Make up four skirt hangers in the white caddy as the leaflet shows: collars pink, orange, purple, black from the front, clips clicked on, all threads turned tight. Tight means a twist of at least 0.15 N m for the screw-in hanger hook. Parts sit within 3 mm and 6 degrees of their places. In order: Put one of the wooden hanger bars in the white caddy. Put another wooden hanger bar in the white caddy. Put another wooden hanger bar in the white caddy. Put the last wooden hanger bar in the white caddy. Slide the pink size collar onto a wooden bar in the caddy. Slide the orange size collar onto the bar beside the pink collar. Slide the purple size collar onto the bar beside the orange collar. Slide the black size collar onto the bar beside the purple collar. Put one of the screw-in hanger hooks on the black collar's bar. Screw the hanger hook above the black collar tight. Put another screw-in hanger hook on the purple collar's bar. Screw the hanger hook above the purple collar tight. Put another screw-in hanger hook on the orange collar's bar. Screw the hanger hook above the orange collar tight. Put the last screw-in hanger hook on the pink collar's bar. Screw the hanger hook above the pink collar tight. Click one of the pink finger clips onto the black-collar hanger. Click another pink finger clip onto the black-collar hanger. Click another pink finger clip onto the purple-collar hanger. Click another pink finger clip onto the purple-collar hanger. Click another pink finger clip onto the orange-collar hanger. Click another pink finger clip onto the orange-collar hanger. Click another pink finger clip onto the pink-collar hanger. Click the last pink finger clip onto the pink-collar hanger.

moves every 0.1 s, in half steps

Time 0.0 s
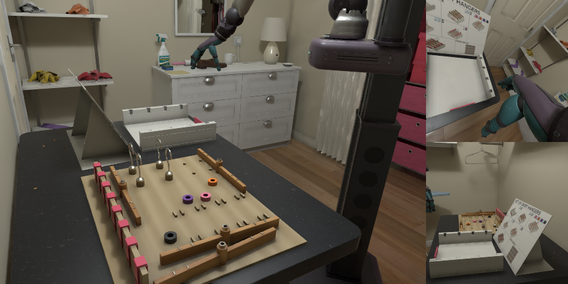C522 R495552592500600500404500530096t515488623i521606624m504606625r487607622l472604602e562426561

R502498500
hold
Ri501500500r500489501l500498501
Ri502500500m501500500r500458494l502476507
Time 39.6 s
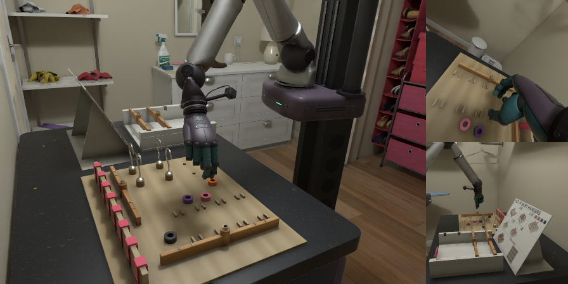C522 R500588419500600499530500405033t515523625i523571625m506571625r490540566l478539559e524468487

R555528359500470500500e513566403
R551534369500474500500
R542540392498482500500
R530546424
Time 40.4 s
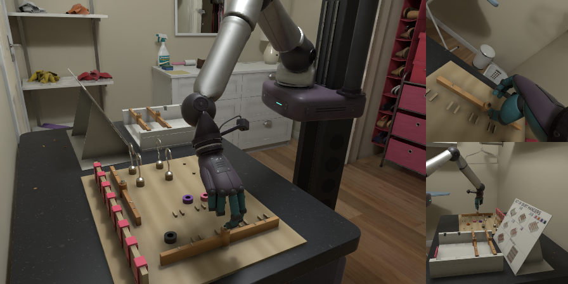C522 R510599390500600500547500412033t515523625i523571625m506571625r490540566l478539559e526485467

hold
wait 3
R500498506
hold
hold
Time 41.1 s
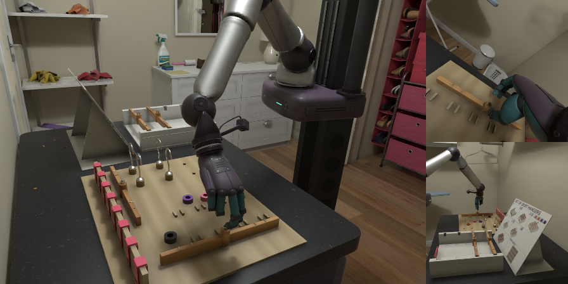C522 R510599390500600499546499411033t515523625i523571625m506571625r490540566l478539559e525485468

hold
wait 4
R500520504502500500500
R500542504
R500556504
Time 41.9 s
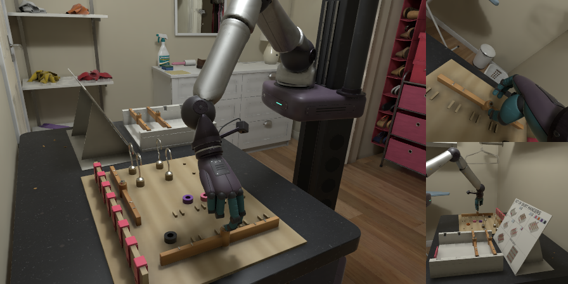C522 R510602391500600500547500411033t515523625i523571625m506571625r490540566l478539559e525487467

R500552502
R500534502
hold
R502502502
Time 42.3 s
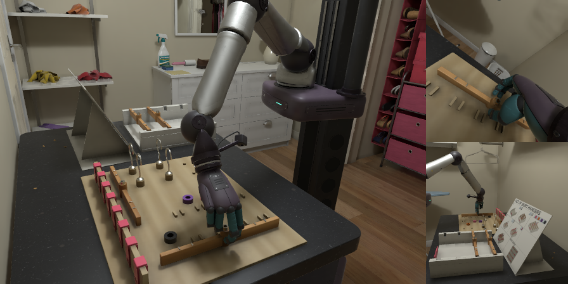C522 R510609391500600500547500411033t515523625i523571625m506571625r490540566l478539559e522492466

hold
hold
hold
Rt500506500i500496500m500495500
hold
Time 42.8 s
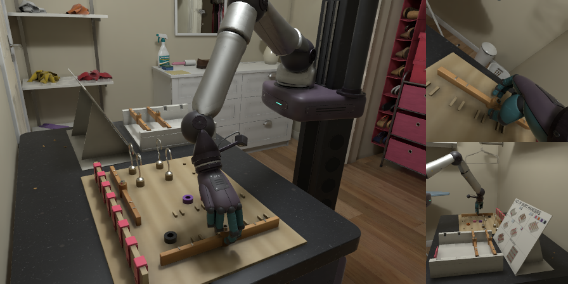C522 R510609391500600500546500411031t515524625i523570625m506570625r490540566l478539559e522492466

Rt500506500i500496500m500495500
Rt500505500i500496500m500495500
Rt500505500i500496500m500495500
Rt500506500i500496500m500495500
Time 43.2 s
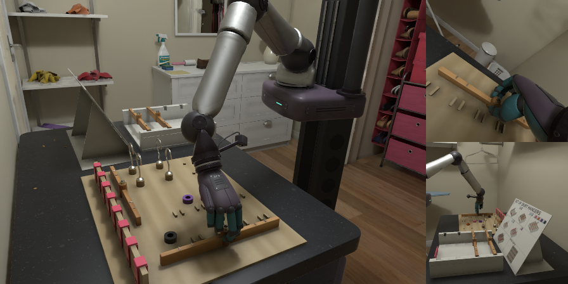C522 R510609391500600500546500411018t515531625i523564625m506563626r490540566l478539559e522492466

Rt500501500i500496500m500499500
Ri500495500
Rt500509497i500498499m500496498r500500499
Rt501516495i499496498m500493497r500500497l501501498
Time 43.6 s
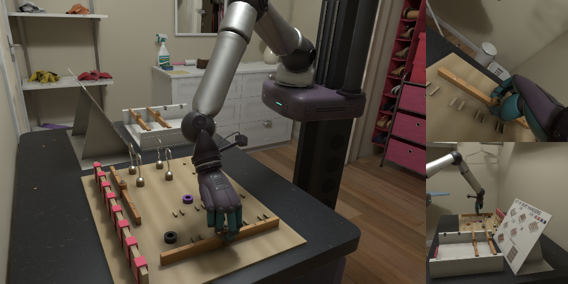C522 R510609391500600500546500411015t515532625i524562625m506562625r490540566l478539559e522492466

Rt501516495
Rt501514496i499495499r500500497l501501497
Ri499494498r500500497
Rm499493497l500500498
Rr500500497l500500498
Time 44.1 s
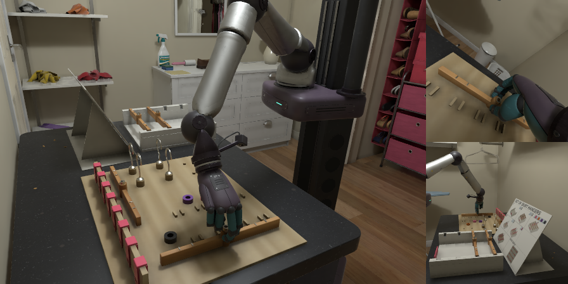C522 R510609391500600500547500411014t515533625i523562625m506562625r491540561l479540556e522492466

hold
Rt501514496r500500497l500500498
hold
Rr499499502l500501498
hold
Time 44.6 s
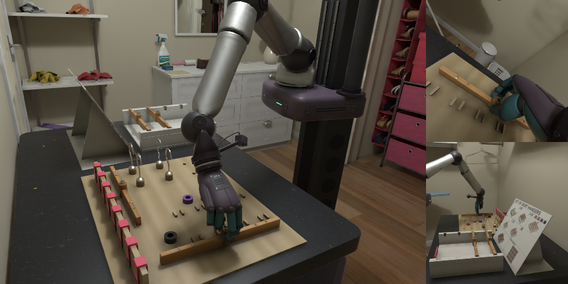C522 R510609391500600500547500411014t515533625i523562625m506562625r490539560l479541553e522492466

hold
Rr500499502
hold
Rr500498501
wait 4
R500482502
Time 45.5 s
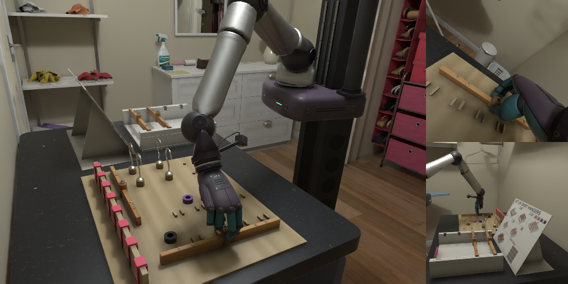C522 R510609391500600500547500411014t515533625i523562625m506562625r490536562l479541552e522492466

R500460506e518472503
R495428522500502500500
R490404547500506500500
R481400585500514500500
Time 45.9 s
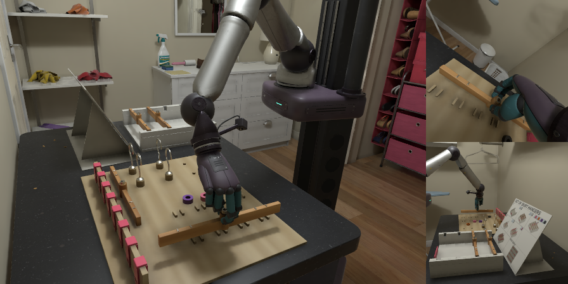C522 R509598395500600500545500411014t515533625i523563625m506562625r490536562l479541552e525484469

R472410620500522500500
R468428646500528500500e509404602
R464442658500532500500e512414606
R465454662500536500500e516424603
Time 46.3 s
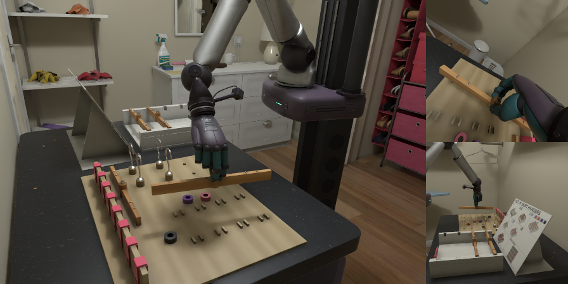C522 R503586419500600500529500404014t515533625i523563625m506562625r490536562l479541552e526467486

R463460664500540500500
R463466666502542500500
R463470666502544500500
R463474666502546500500e533456584
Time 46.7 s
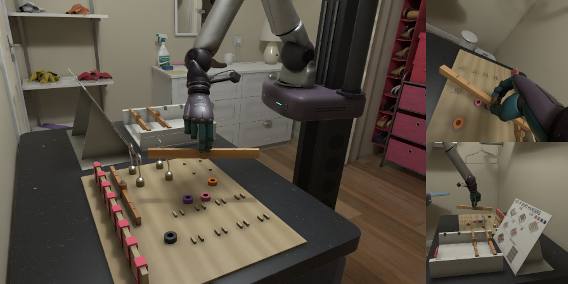C522 R496580446499600500505500400014t515533625i523563625m506562625r490536562l479541552e529457504

R463476666500548500500e536462576
R463478668500550500500e538468568
R463480668500550500500e537474560
R461482668500552498500
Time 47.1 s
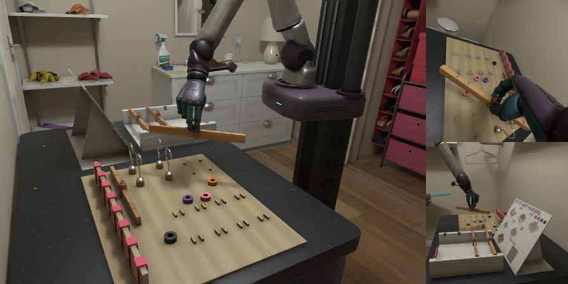C522 R489576474499600499476499403014t515533625i523563625m506562625r490536562l479541552e536450516

R461484666500552498500
R463484666500550500500
R463486668500550500500
R463488668500548500500
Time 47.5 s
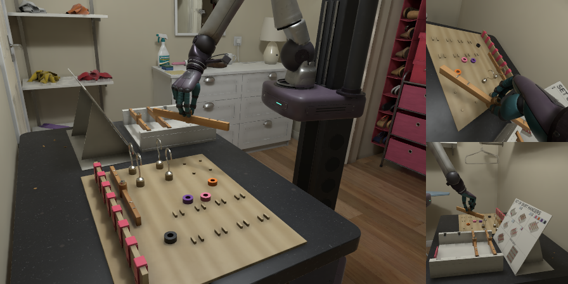C522 R482574502500600499448499414014t515533625i523563625m506562625r490536562l479541552e540448525

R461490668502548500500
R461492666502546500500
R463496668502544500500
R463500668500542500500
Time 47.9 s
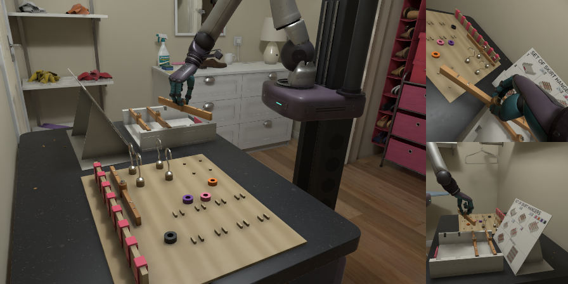C522 R475573530500600499427499431014t515533625i523563625m506562625r490536562l479541552e538449531

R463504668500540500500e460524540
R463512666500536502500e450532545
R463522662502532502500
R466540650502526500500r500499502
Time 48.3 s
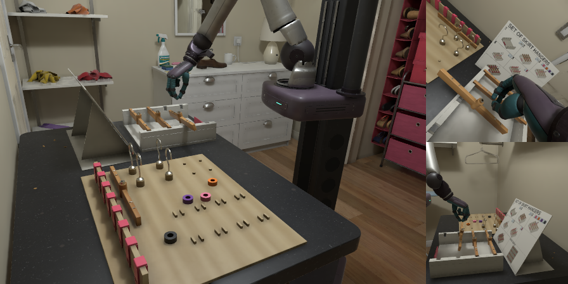C522 R468575558499600499415499448000t516545621i523558623m506556623r490536562l479541552e531454539

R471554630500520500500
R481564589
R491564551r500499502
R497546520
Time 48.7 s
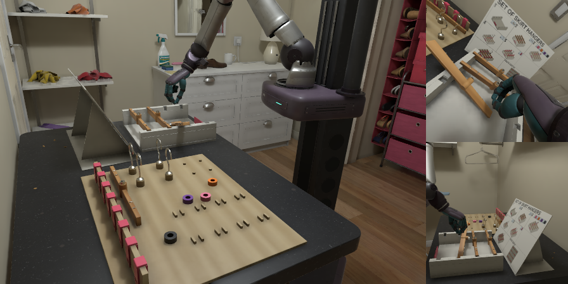C522 R465586573499600499412499453000t516546621i523557623m506556623r490535565l479541552e521463549

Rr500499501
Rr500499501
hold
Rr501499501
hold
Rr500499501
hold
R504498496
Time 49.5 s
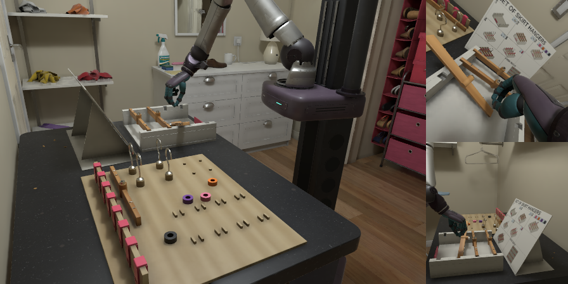C522 R464588573499600499412499453000t516546621i523557623m506556623r491533567l479541552e519465550

hold
hold
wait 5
Rt500499500i500502501
Rt499489504i500513504m500494494r500501500
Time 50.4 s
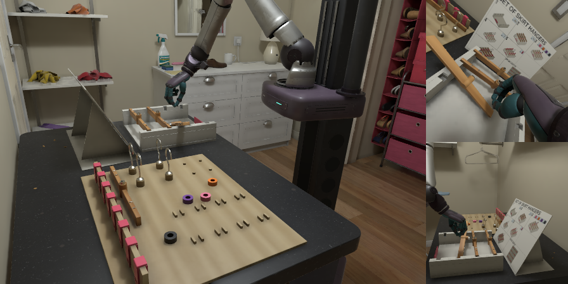C522 R465588573499600499412499453000t516546621i523558624m506556623r490533567l479541552e520465550

Rt499471506i499531504m499485476r500503499l500499501
Rt500454504i496535502m500488462r500504500l500499504
Rt501458500i496533497m500496462l500498505
Rt501472497i495520496m501502477r500505499l500499503
